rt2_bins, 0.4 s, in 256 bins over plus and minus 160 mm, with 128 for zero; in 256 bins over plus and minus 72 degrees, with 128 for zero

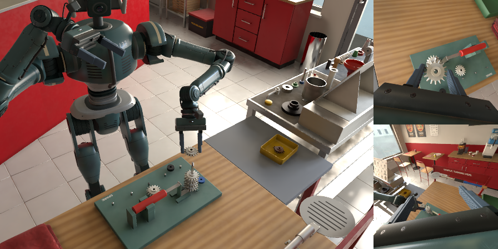R 438 -87 587, 69 62 -37, 70 -70 14, 110. L 498 163 190, 53 -23 -82, -39 -92 1, 54. Base. Camera 1228 -327 977, -67 43 -61, 50 86 5

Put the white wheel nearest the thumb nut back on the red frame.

0 128 128 128 128 128 128 0 132 127 128 127 127 128 144 128 128 128
